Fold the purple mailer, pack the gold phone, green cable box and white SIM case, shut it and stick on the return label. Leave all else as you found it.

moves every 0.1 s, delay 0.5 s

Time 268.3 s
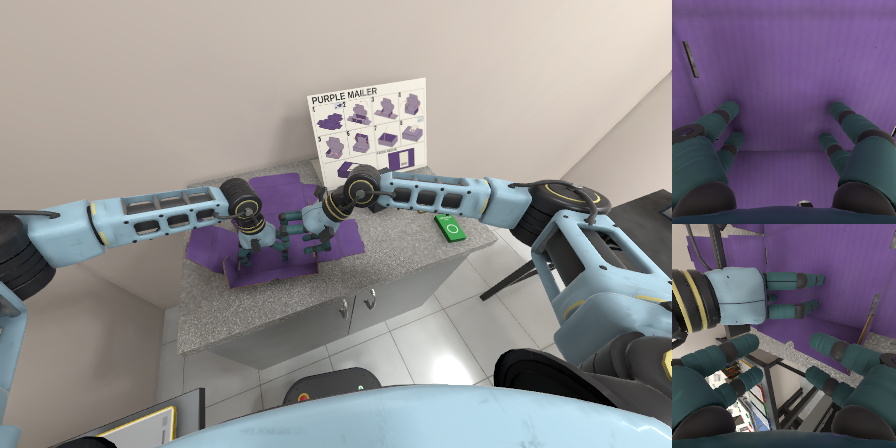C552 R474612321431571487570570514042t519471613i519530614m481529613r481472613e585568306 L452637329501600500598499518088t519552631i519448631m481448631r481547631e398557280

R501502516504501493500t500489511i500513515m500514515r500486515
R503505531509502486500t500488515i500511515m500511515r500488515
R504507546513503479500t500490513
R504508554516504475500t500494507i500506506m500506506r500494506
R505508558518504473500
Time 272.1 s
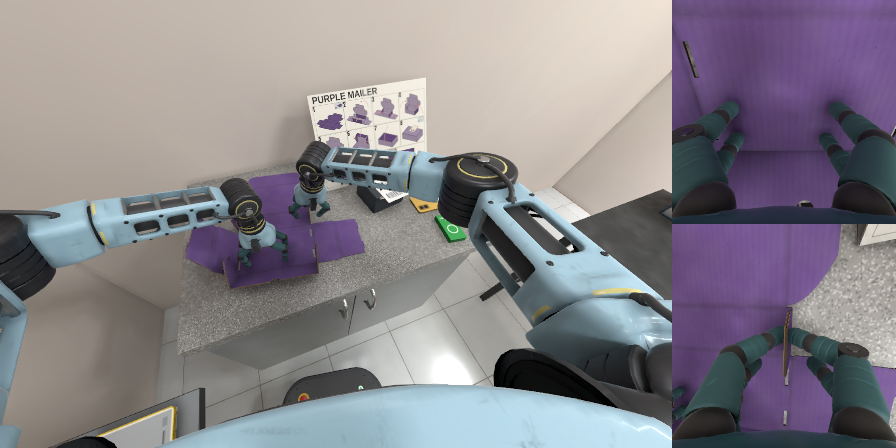C552 R478629363481596522596514523000t519497630i519510625m481533631r481467631e553561313 L452637328500600500598499518088t519552631i519448631m481448631r481547631e398557280

R501496494
R501492488
R502490482
R503490478e512489502
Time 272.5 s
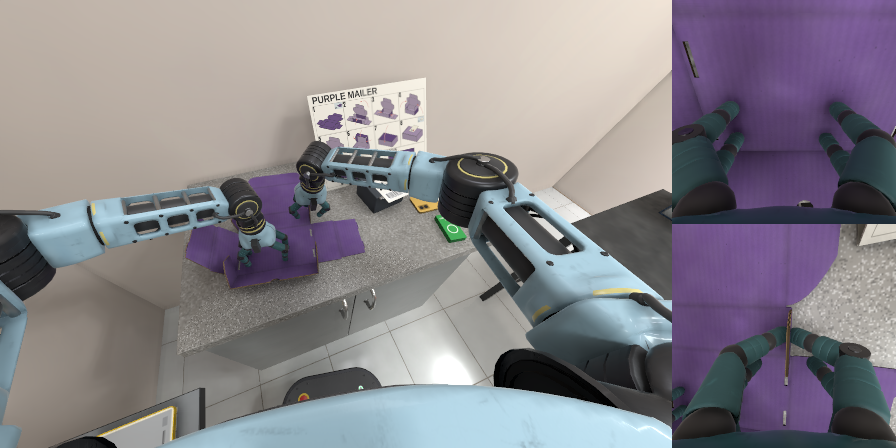C552 R478629363481596522596514523000t519498629i519511626m481533631r481467631e553561313 L452637328500600500598499518088t519552631i519448631m481448631r481547631e398557280

R504492476
R505495475
R505498474
R505502474
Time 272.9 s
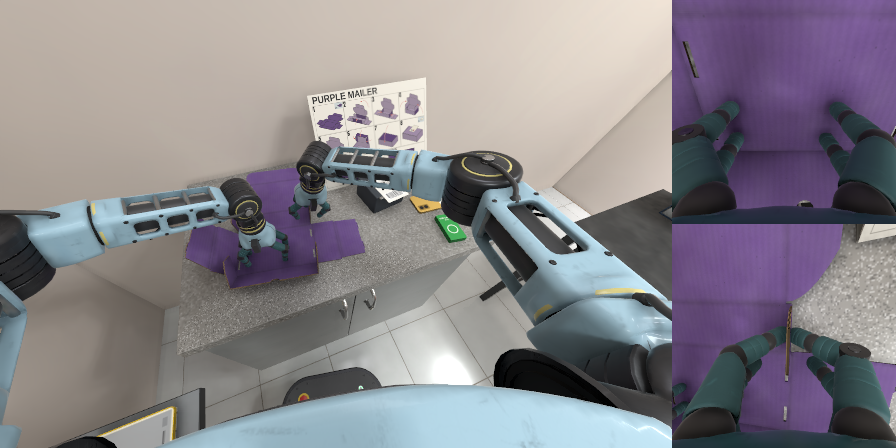C552 R478628361481596523596514523000t519498629i519511626m481533631r481467631e554561313 L452637328500600500598500518088t519552631i519448631m481448631r481547631e398557280

R505506474
R505509475
R505513477499500499500
R504516479
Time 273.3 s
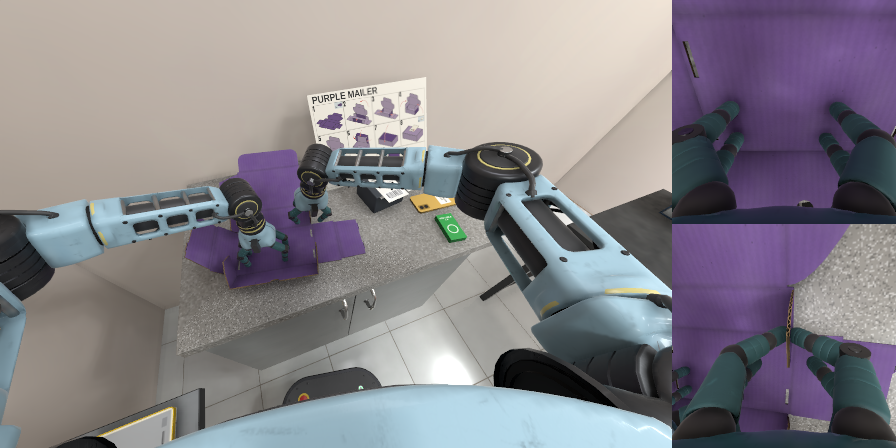C552 R480625354481595523596514523000t519499629i519512626m481533631r481467631e559557313 L452637328500600500599499517088t518552631i519448631m481448631r481547631e398557279

R503517482
R503517486
R502513491
R501509495
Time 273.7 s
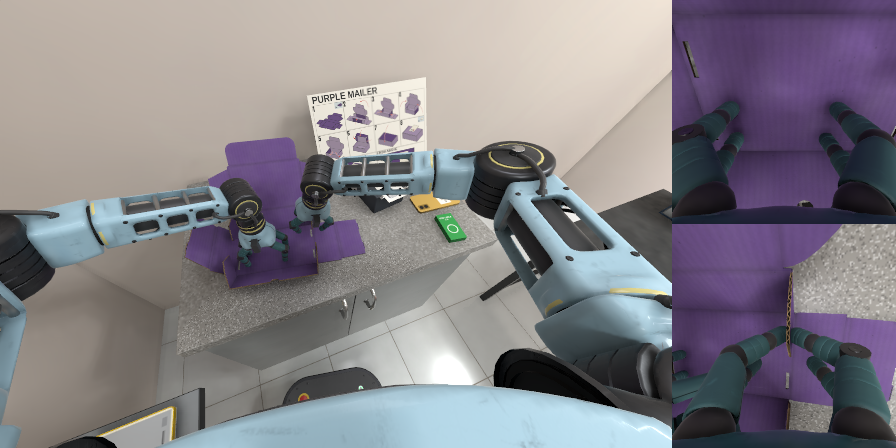C552 R481626348481595523596514523000t519499629i519512626m481533631r481467631e563557313 L452637328500600500599500517088t518552631i519448631m481448631r481547631e398557280

hold
hold
hold
hold
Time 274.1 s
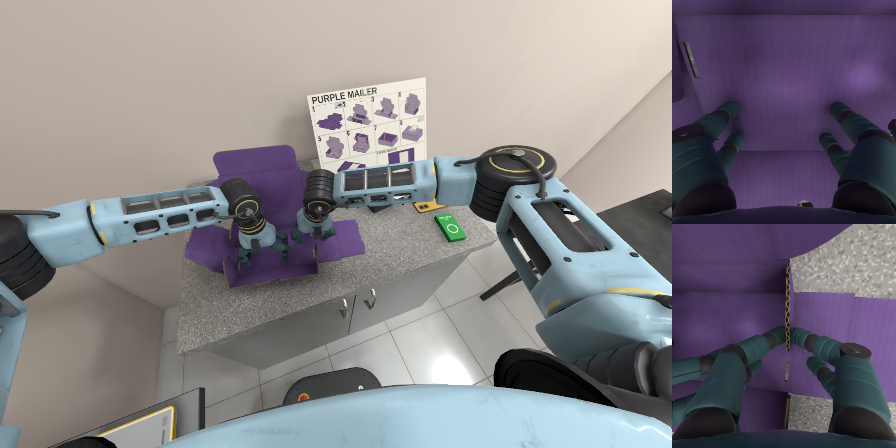C552 R482631341481595523596513523000t519499628i519512626m481533631r481467631e564558313 L452637329500600500599500517088t518552631i519448631m481448631r481547631e398557280

L498494495t500494500i500507501m500508501r500495501
L499478491t500484500i500523500m500524500r500479499
L504463482503499501500t500472498i500541495m500541495r500460494
Re499500500 L513455473507499501500t500465493i500551485m500551485r500451483e487475490
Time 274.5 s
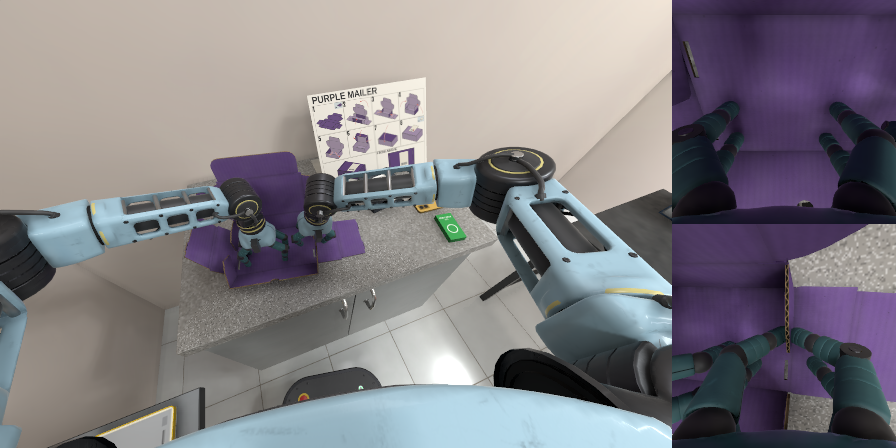C552 R482632341481595523596513523000t519499628i519512626m481533631r481467631e564559313 L452637329500600500599500517088t518553631i519448631m481448631r481547631e398557280

L525466462511500502500t500472492i500540484m500539484r500465478
L528481461512500502500t500512494i500483490m500484489r500515487
L521493472509500502500t500513487i500474491m500477490r500524492
Lt500511488i500478492m500481489r500520493
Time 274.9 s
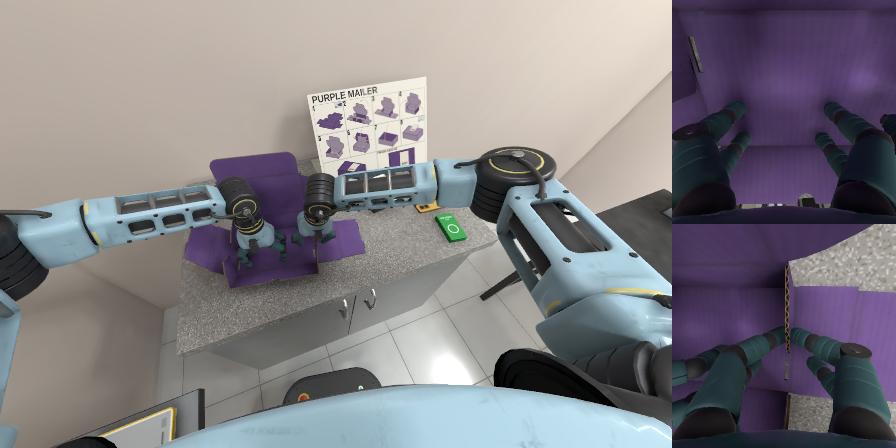C552 R482632340481596523596513523000t519499628i519512626m481533631r481467631e565559312 L452634326500600500598500517066t518542631i519460632m481460632r481537631e397556278

Lt500501490i500490494m500491494r500510497
hold
hold
L501500499
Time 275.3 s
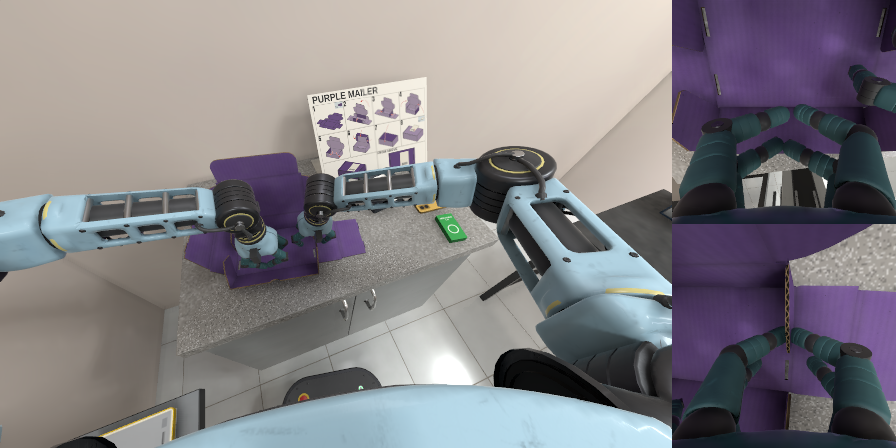C552 R482632340481596523596513523000t519499628i519512626m481533631r481467631e565559312 L458624316498599512598500518018t519523625i519489620m481486621r481512616e394550276

hold
R501500499500500500500
hold
hold
